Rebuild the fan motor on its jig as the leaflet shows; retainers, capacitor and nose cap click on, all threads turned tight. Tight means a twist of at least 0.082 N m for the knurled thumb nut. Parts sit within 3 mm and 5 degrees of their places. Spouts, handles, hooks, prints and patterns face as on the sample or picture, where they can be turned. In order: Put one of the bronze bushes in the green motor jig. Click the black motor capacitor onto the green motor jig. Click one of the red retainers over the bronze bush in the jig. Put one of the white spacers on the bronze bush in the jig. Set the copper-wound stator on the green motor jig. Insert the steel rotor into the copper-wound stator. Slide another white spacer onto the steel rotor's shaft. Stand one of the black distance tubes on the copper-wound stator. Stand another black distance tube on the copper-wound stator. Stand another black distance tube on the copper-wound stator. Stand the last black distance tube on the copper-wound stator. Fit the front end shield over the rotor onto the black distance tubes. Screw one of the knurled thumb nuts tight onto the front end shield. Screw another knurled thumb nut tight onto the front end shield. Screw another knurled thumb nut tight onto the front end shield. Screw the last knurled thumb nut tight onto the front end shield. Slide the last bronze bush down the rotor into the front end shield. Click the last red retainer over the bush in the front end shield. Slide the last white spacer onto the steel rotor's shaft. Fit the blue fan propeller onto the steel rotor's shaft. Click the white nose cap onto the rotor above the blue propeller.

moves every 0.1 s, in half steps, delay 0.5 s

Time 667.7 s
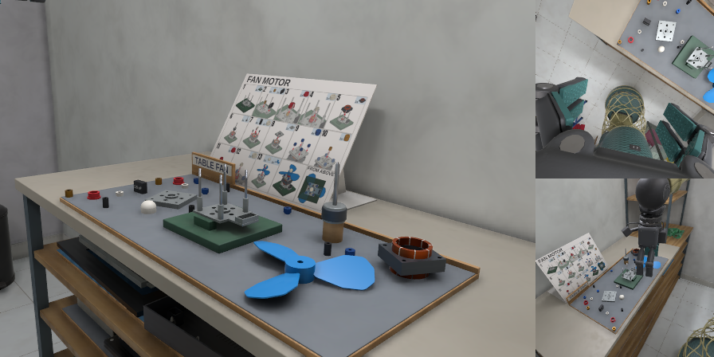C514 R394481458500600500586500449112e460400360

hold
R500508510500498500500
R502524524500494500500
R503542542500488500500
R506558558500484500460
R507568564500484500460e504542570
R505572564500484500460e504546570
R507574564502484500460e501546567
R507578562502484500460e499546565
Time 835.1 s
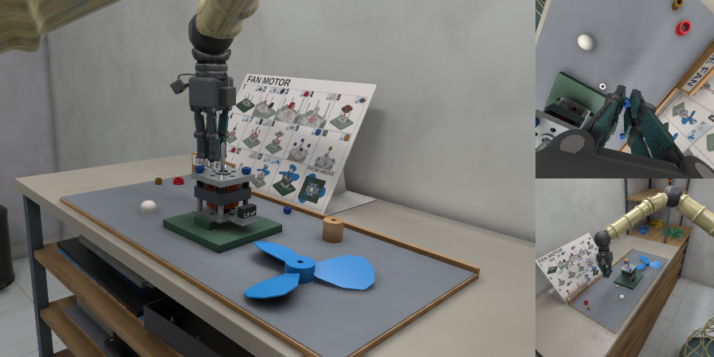C514 R475545490501600501545499589010e509453379

R511502468498484500500
R504504487
hold
hold
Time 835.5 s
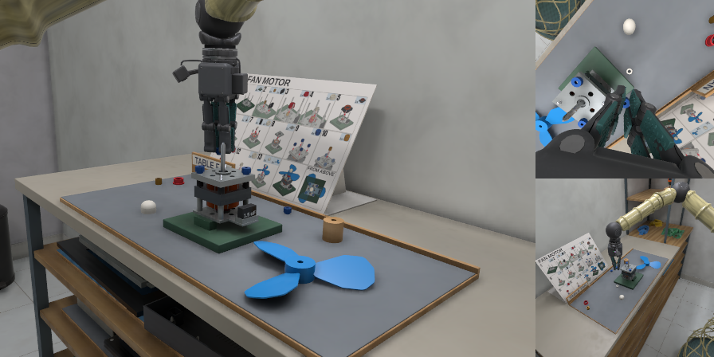C514 R480538473500600501520499598010e518450362

hold
hold
hold
hold
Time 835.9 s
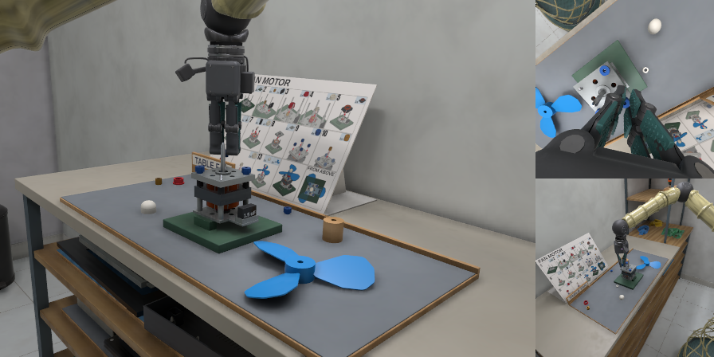C514 R483538466500600500508500600010e522451355

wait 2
R500512500
R500524500
R498524500
R498516498
R500508498
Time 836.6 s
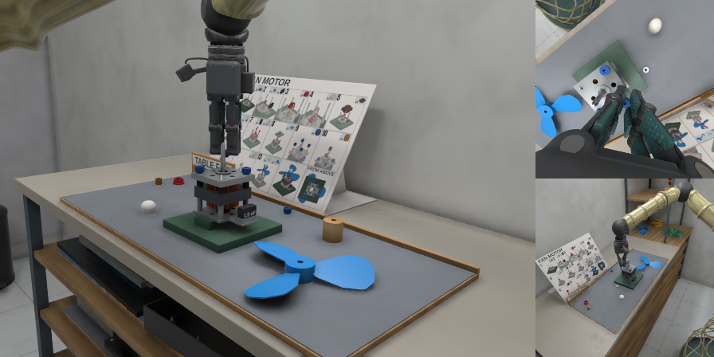C514 R483538466500600500508500600010e522451355

R500504500
hold
hold
R500502500498500500508
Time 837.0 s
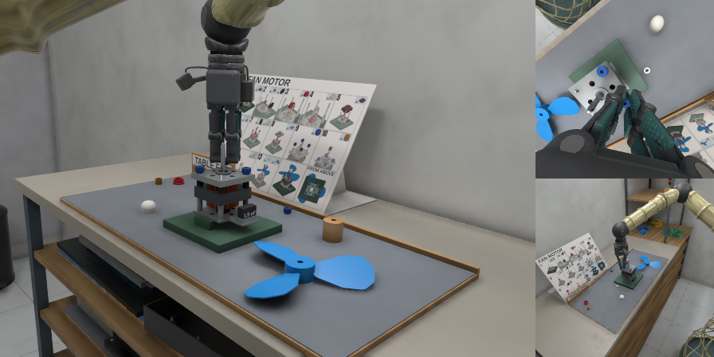C514 R483542466500600500508500600010e523452356

hold
hold
hold
R496500503
R493500505
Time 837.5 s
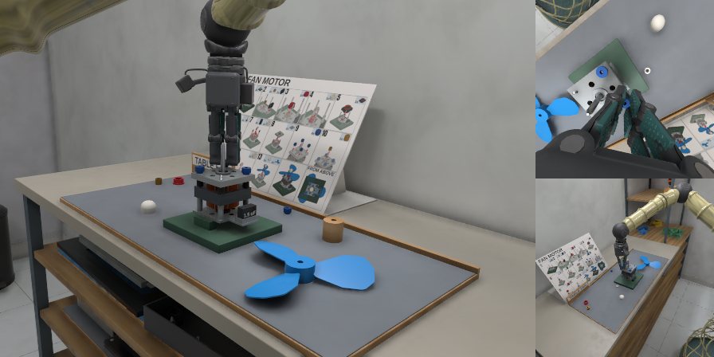C514 R483542466500600500508500600010e523452356

R481502507
R465500506e491498516
R462500503e494498511
R479500496e500498498
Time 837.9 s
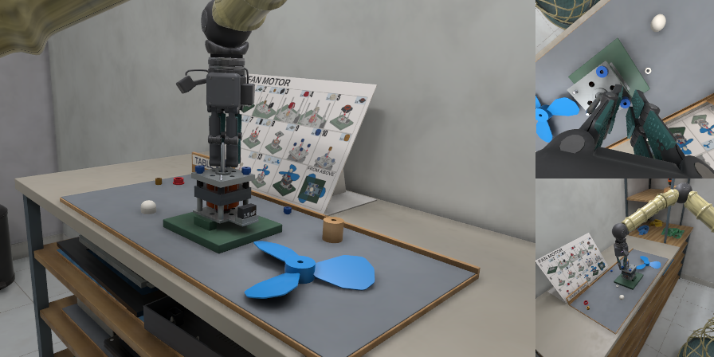C514 R483543466500600499508501600018e523452356

R505498491e506500487
R531500491e513506480
R536500496e511508484
R521500504e504506497
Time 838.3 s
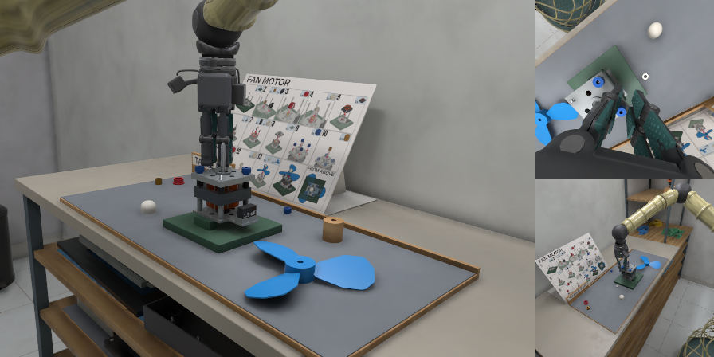C514 R478543466500600499508501600018e521452359

R495500509e496500511
R467500510e489492518
R462498503e488492514
R477498496
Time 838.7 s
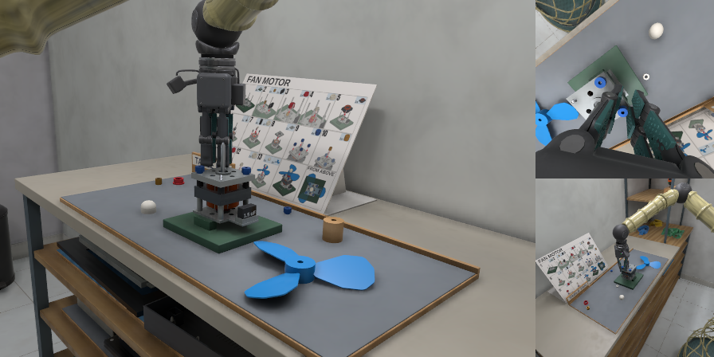C514 R481543465500600500508500600018e522452357

R506498489
R533500490
R536500496500500500500
R521500504
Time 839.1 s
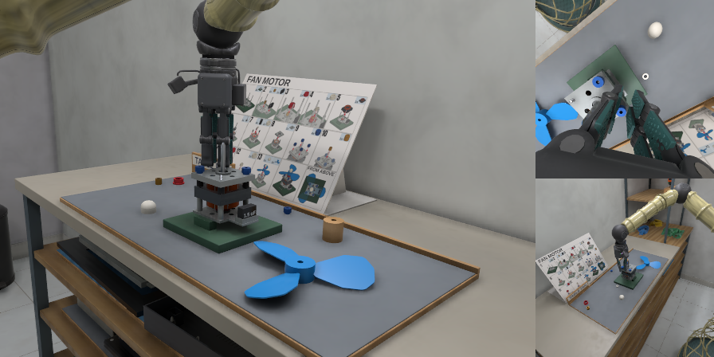C514 R478543466500600499508501600018e522452359

R493500509
R467500510
R462500503e492496514
R477500496
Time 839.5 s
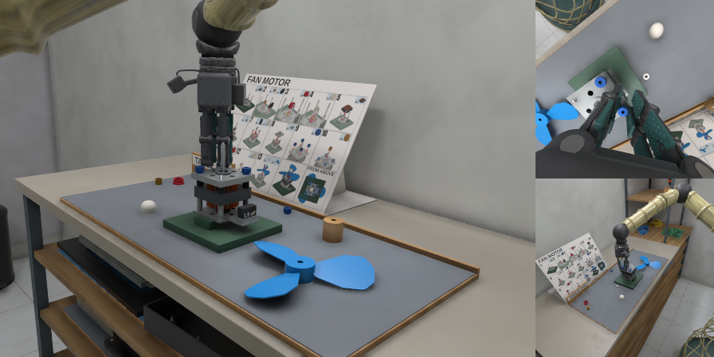C514 R481543465500600500508500600018e522452357

R506500489
R533500490
R536500496
R521500504
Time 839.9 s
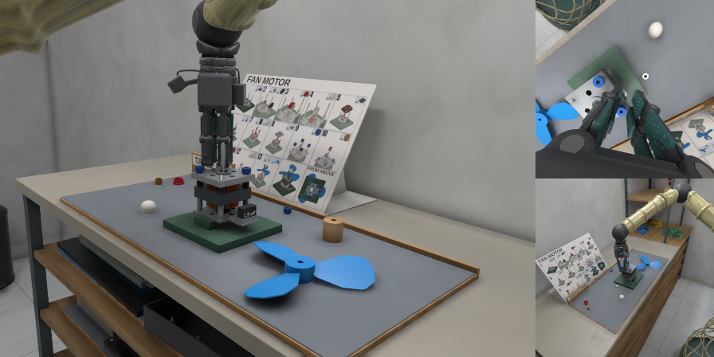C514 R477543466500600499508501600018e521452359

R493500509
R467500510e491498518
R462500503
R477500496
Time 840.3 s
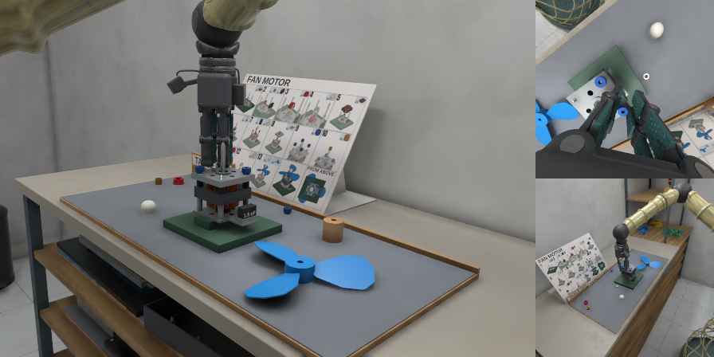C514 R481543465500600500508500600018e522452357

R504498489
R533498490
R536500496
R521500504
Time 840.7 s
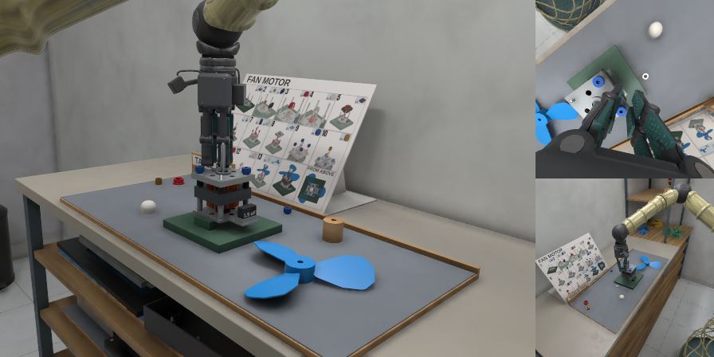C514 R478543466500600499508501600018e521452359

R493500509
R467498510e491498518
R462498503
R477500496
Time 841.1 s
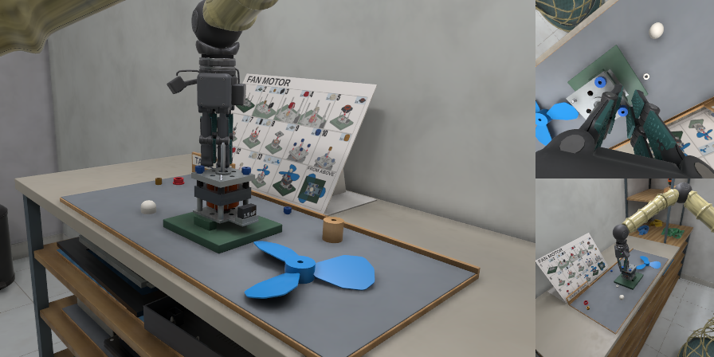C514 R481543465500600500508500600018e522452357

R505500491
R531500491
R536500496
R521498504
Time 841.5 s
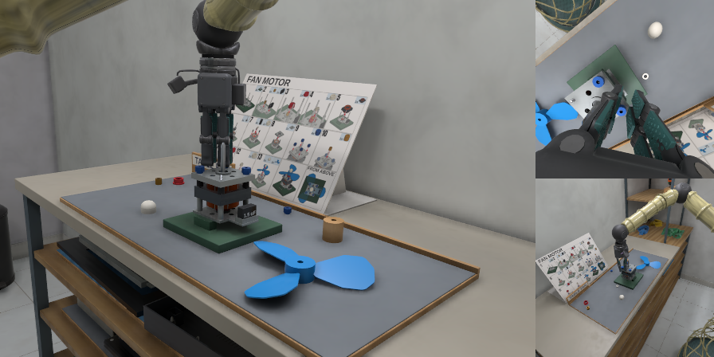C514 R478543466500600499508501600018e521452359

R495498509
R467500510e491498518
R462500503
R477500496
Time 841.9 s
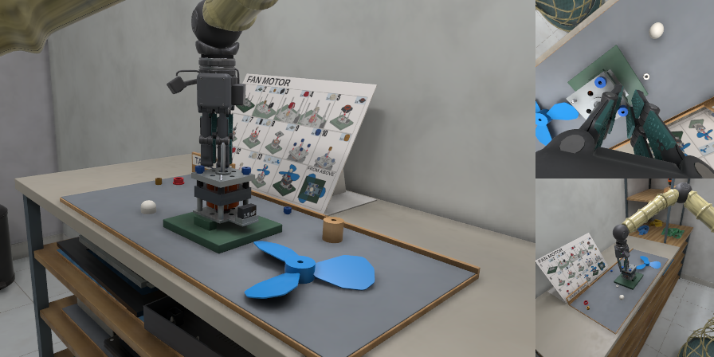C514 R481543465500600500508500600018e522452358

R505500491
R531500489
R536500496
R521500504
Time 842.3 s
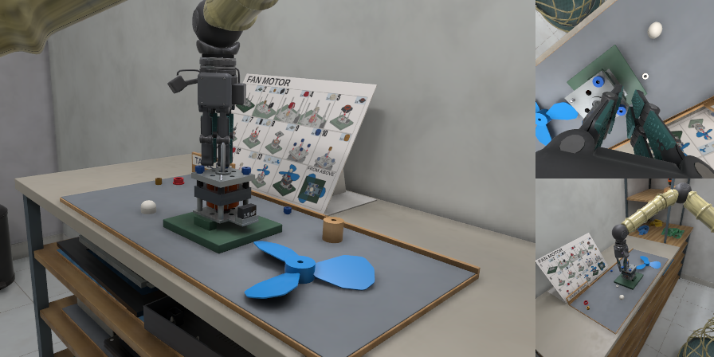C514 R478543466500600499508501600018e521452359

R495500509
R467500510e491498518
R462500503e492498514
R475500496
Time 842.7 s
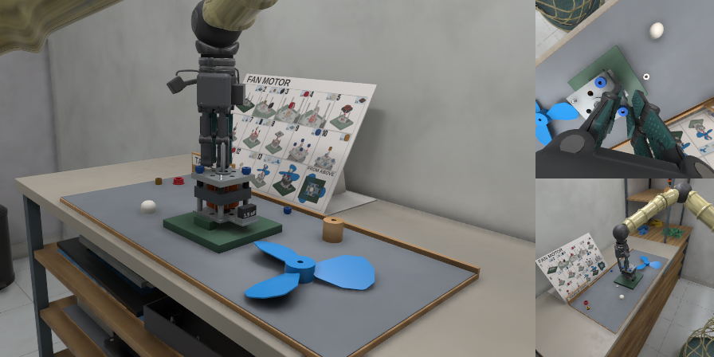C514 R481543465500600500508500600018e522452357

R505498491
R531498491
R538500495
R523500504
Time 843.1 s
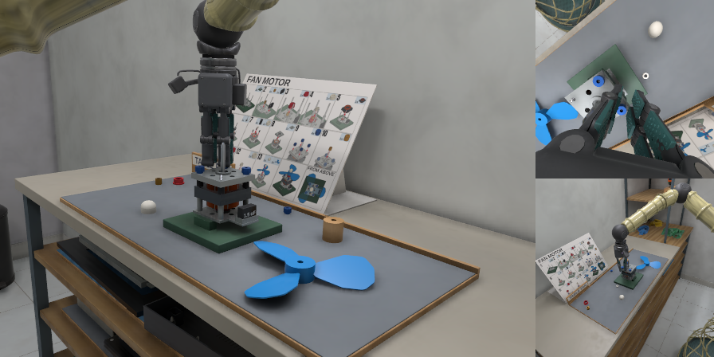C514 R479543466500600499508501600018e521452359

R497500509
R467500510
R458500503e492496514
R473500497
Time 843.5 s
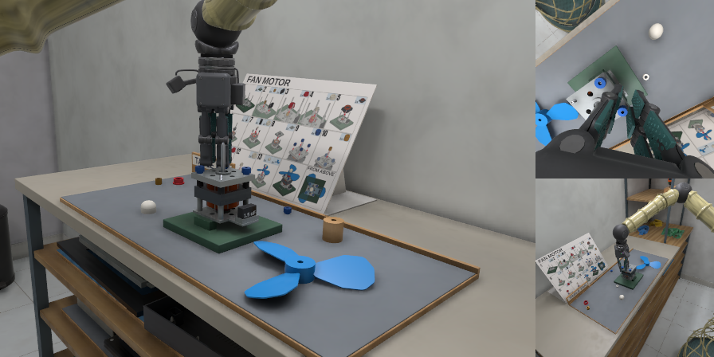C514 R480543465500600500508500600018e522452358

R504500489
R533498490
R539500493
R528500497
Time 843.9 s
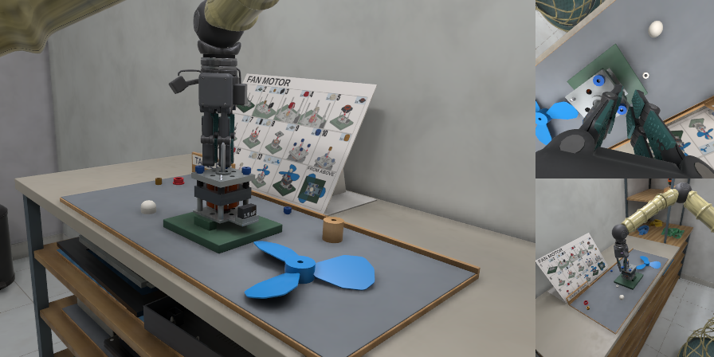C514 R479543466500600499508501600018e521452359

R514502502
R506500501
hold
hold
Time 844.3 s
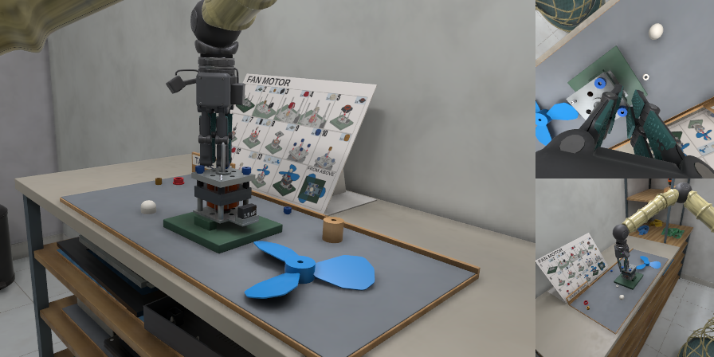C514 R480543465500600500508500600018e522452358

hold
R498500500500500500490
hold
R500500500
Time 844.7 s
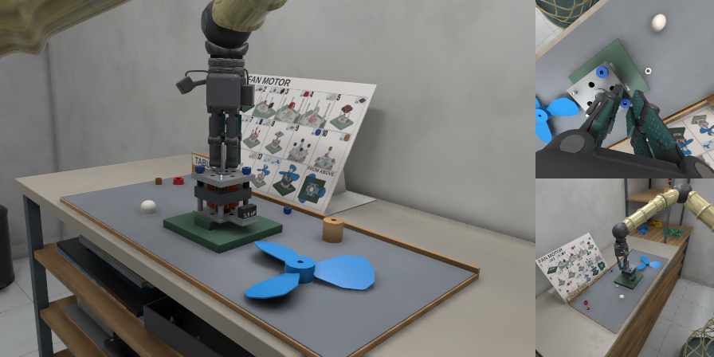C514 R483543465500600499508501600018e523453356

hold
R500500500500520500500e498498500
R500500500500554500500
R500500500500578500500e484476503
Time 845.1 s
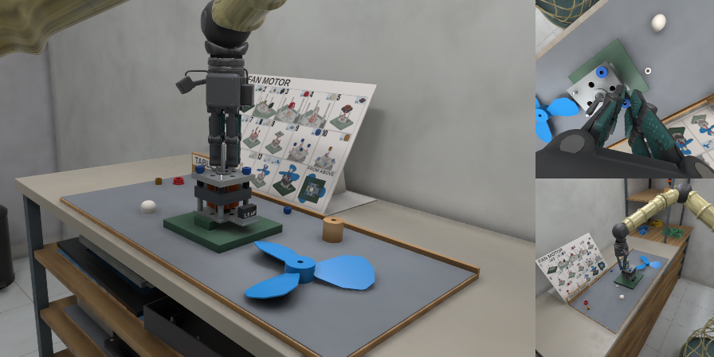C514 R483543466500600499508501600011e523452356

R498500500500586498500
R500500500500588498500e480470503
R500500500500588500500
R500500498500568500500
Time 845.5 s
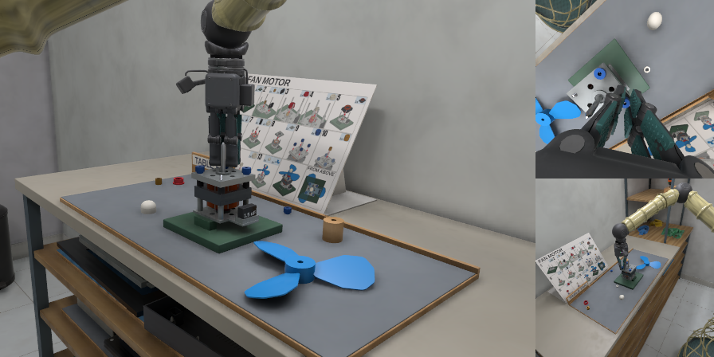C514 R483543466500600499519501598011e522452356

R498498500500532500500
R498498500500510500500
hold
hold
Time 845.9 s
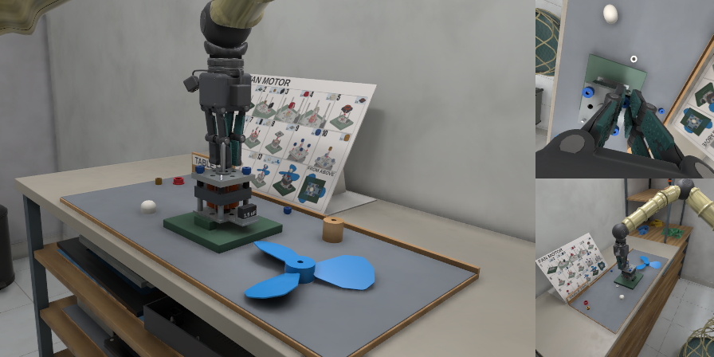C514 R483543466500600500574500568011e519446357

R498498500500526500500e496494501
R498498500500550500500
R498498500500538500500
hold
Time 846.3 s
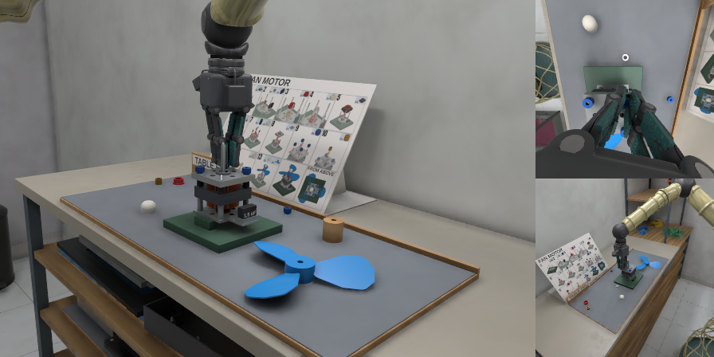C514 R483543466500600500587500549010e516443357

hold
R500498500500502500508
hold
hold
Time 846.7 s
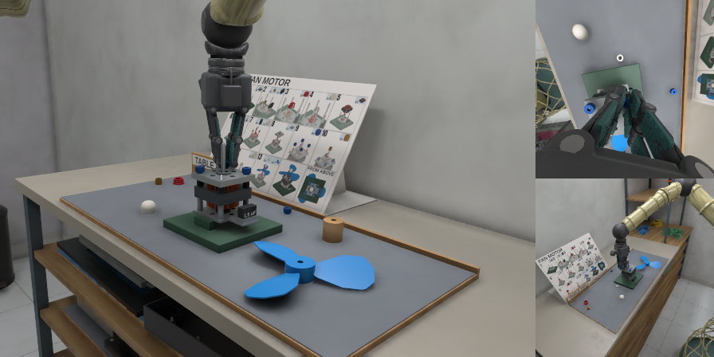C514 R483543465500600500596500529010e515441358

hold
hold
hold
R498486498
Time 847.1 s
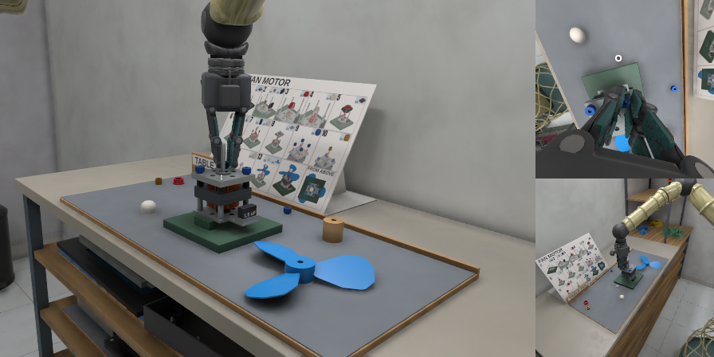C514 R483543466500600500596500527019e514440358

R498472498e499494492
R498462500e498492490
R502462502500498500500e497492492
R516476509498492500500e502502500
R532496519500484500500
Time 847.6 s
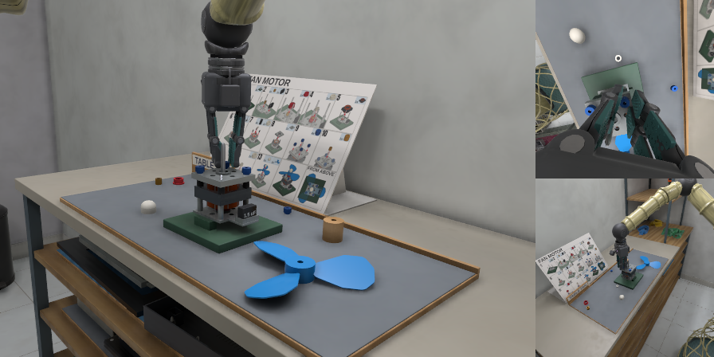C514 R483543465500600500597500526018e514440358

R552512530500474500500
R565518533500468500504
R567524537500466500500e520546521
R569532537500466498500e521550525
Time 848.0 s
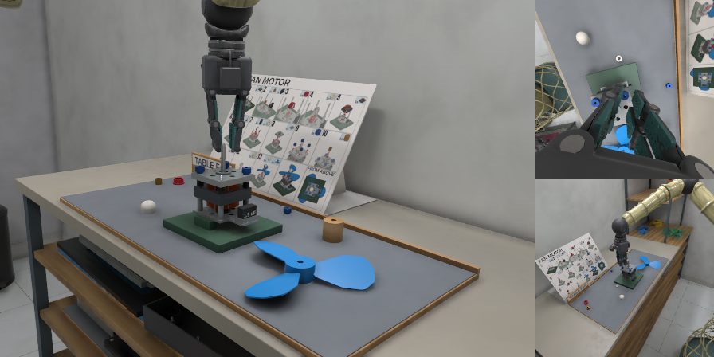C514 R484535466500600500596500528018e514438356

R569548537500466498500
R565560535502468500500
R550572528502474500500
R534576519502482498500e512550522
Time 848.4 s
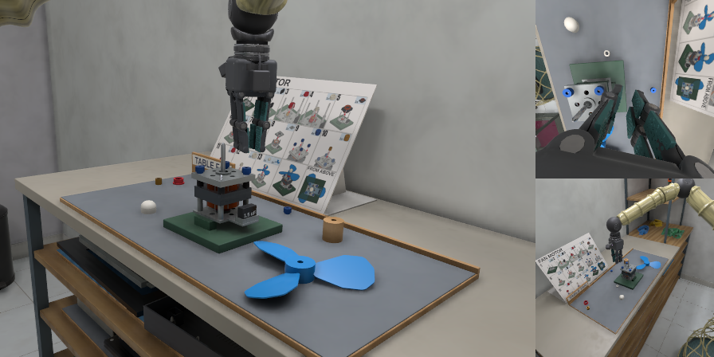C514 R498538473499600499587501549022e517447360

R518566509502490498500
R507548505
R500522502
hold
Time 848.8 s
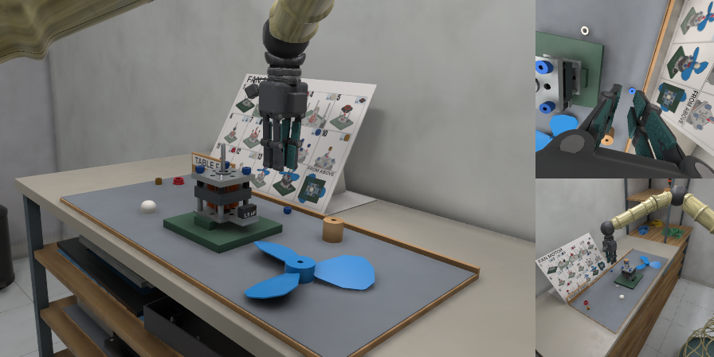C514 R510549480499600499575501566022e520455365

hold
hold
hold
R498500500
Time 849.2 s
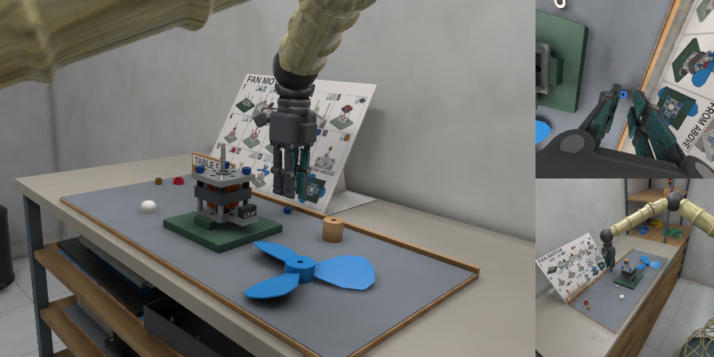C514 R514562482500600499570500571022e522464369

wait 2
R498514498
R495526497
R495532497
R498528498
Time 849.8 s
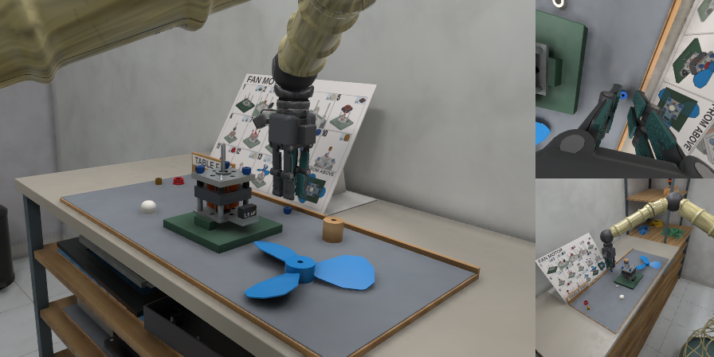C514 R514562482500600500570500571022e522464369

R498520500
R498510500
hold
hold
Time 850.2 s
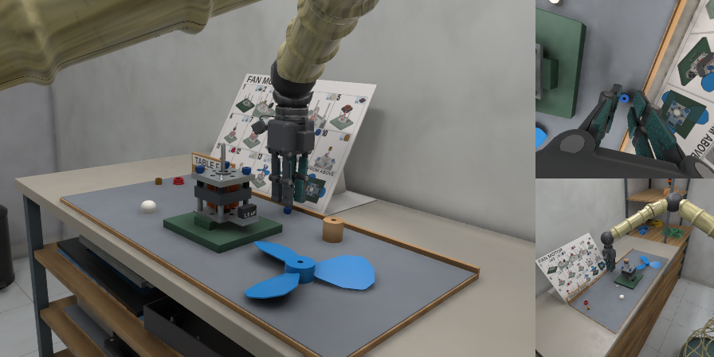C514 R513565482500600500570500571022e522465369

R500498500500498500486
hold
hold
hold
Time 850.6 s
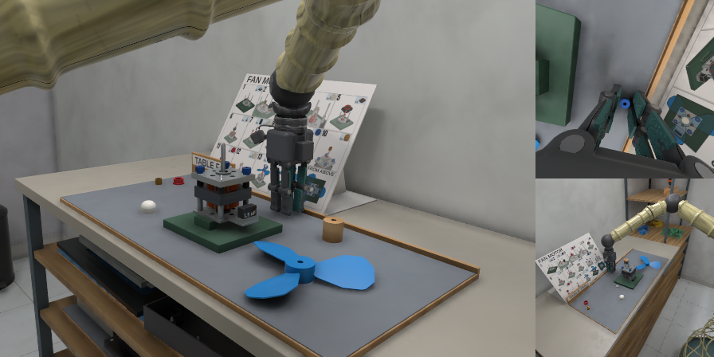C514 R513569482500600500570500571022e522466370

hold
hold
R498476498e503496491
R495448497e502484486
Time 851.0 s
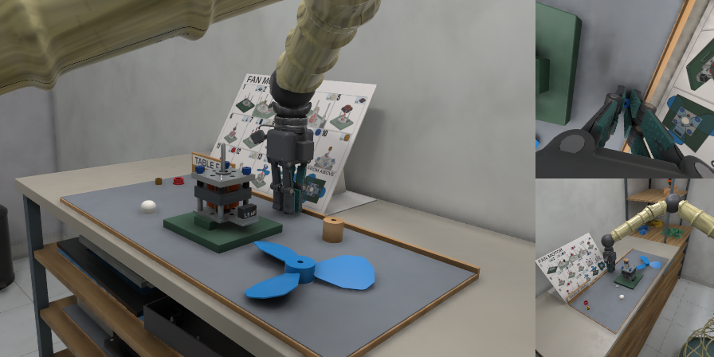C514 R513569482500600500570500572010e522466370

R490420490500494500500e498466476
R482404481500488500500e498454466
R474402470500484500500e501454457
R469406461498480500500e502456451
R461414450498472500500
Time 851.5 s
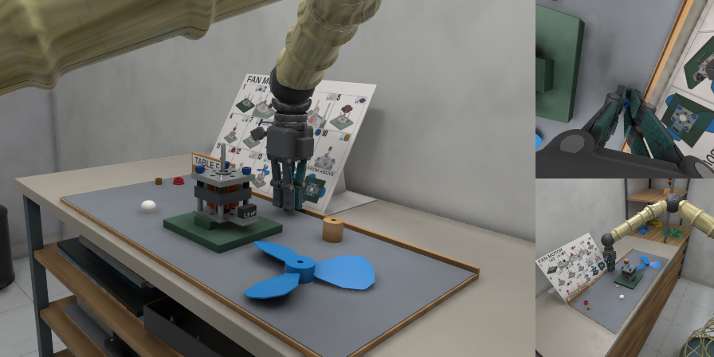C514 R513566481500600500570500572010e523466369

R454420445498468500500
R447430440498466502500
R446442434498464502500e508478442
R446458434498464500500e511488445
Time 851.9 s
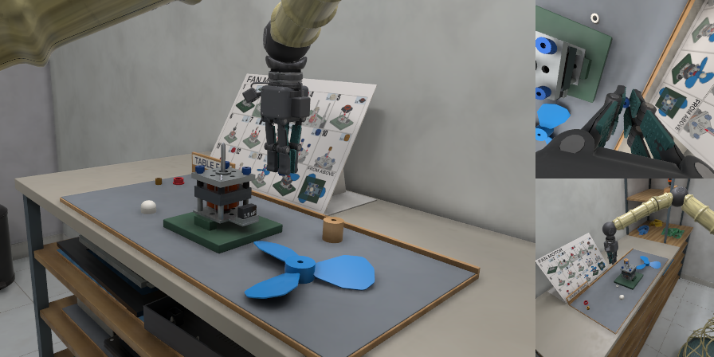C514 R509546476500600500562500578010e522457362

R446472434498464500500e511492449
R447496438498466500500e513500457
R452518443498468500500
R467544459498476502500
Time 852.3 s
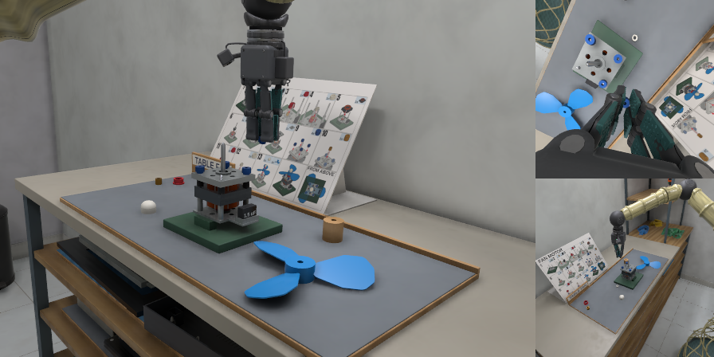C514 R499529464500600500542500591010e523448350

R480558477498486502500
R490554490
R495536497500498500500
R500518498e507512503
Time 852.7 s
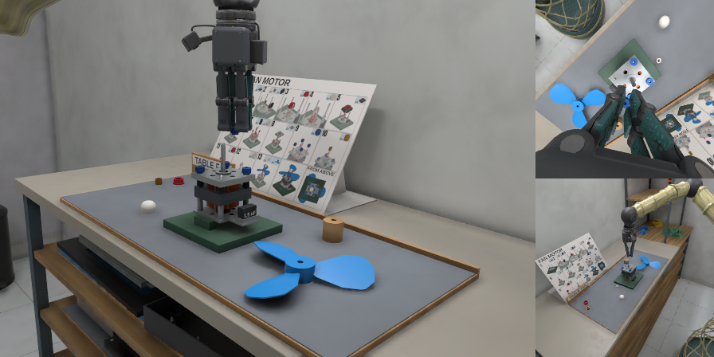C514 R487525450501600500517500599010e525446339

hold
hold
hold
hold
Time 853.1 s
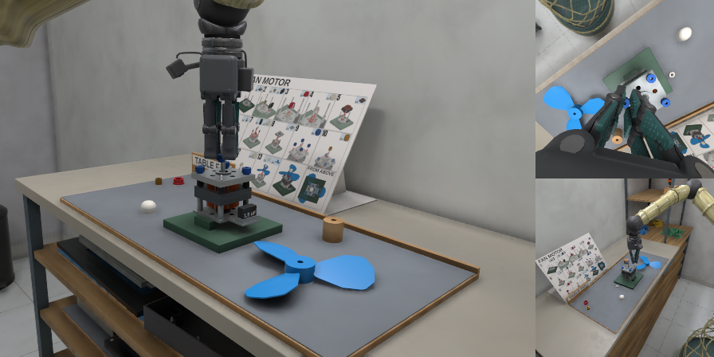C514 R484536445500600499508501600010e528449337

hold
hold
hold
hold
R498512502
